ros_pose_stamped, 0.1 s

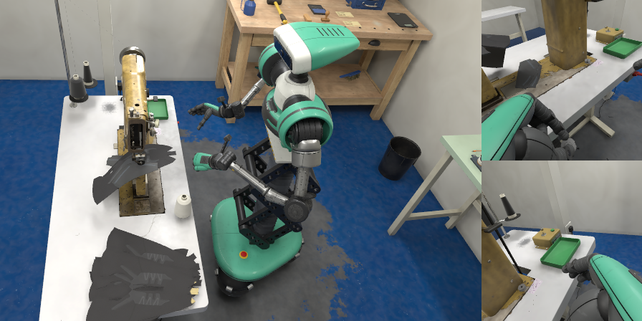R 370 -223 127, 74 21 -65, 28 -96 1, 96, tips 15 -12 123, 21 106 124, 4 106 125, -13 107 122, -28 104 102. L 345 18 84, -15 -48 -86, -95 31 0, 1, tips 16 -35 124, 16 -57 125, 7 -45 65, -10 -42 58, -21 -41 52. Base. Camera 563 1228 1367, -21 -68 -71, -98 14 16
right_pose: {position: {x: 0.3698, y: -0.2234, z: 0.1274}, orientation: {x: -0.898, y: -0.130, z: -0.418, w: 0.056}}
right_gripper: {position: 0.0960}
right_thumb: {thumb_x: 0.0150, thumb_y: -0.0121, thumb_z: 0.1231}
right_index: {index_x: 0.0211, index_y: 0.1057, index_z: 0.1242}
right_middle: {middle_x: 0.0040, middle_y: 0.1064, middle_z: 0.1253}
right_ring: {ring_x: -0.0125, ring_y: 0.1067, ring_z: 0.1216}
right_little: {little_x: -0.0281, little_y: 0.1044, little_z: 0.1022}
left_pose: {position: {x: 0.3447, y: 0.0177, z: 0.0841}, orientation: {x: 0.568, y: -0.781, z: 0.154, w: 0.210}}
left_gripper: {position: 0.0005}
left_thumb: {thumb_x: 0.0156, thumb_y: -0.0352, thumb_z: 0.1244}
left_index: {index_x: 0.0163, index_y: -0.0569, index_z: 0.1252}
left_middle: {middle_x: 0.0066, middle_y: -0.0445, middle_z: 0.0648}
left_ring: {ring_x: -0.0098, ring_y: -0.0420, ring_z: 0.0575}
left_little: {little_x: -0.0213, little_y: -0.0408, little_z: 0.0525}
base: {forward: 0.0000, left: 0.0000, turn_left: 0.000}

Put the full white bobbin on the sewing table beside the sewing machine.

right_pose: {position: {x: 0.3685, y: -0.2219, z: 0.1285}, orientation: {x: -0.897, y: -0.131, z: -0.418, w: 0.055}}
right_thumb: {thumb_x: 0.0149, thumb_y: -0.0120, thumb_z: 0.1231}
right_index: {index_x: 0.0211, index_y: 0.1056, index_z: 0.1243}
right_middle: {middle_x: 0.0039, middle_y: 0.1063, middle_z: 0.1253}
right_ring: {ring_x: -0.0126, ring_y: 0.1067, ring_z: 0.1216}
right_little: {little_x: -0.0281, little_y: 0.1043, little_z: 0.1022}
left_pose: {position: {x: 0.3434, y: 0.0190, z: 0.0845}, orientation: {x: 0.568, y: -0.781, z: 0.155, w: 0.210}}
left_gripper: {position: 0.0000}
left_thumb: {thumb_x: 0.0170, thumb_y: -0.0430, thumb_z: 0.1222}
left_index: {index_x: 0.0168, index_y: -0.0517, index_z: 0.1237}
left_middle: {middle_x: 0.0066, middle_y: -0.0446, middle_z: 0.0648}
left_ring: {ring_x: -0.0099, ring_y: -0.0414, ring_z: 0.0580}
left_little: {little_x: -0.0209, little_y: -0.0408, little_z: 0.0525}
base: {forward: 0.0260, left: -0.0204, turn_left: 0.009}
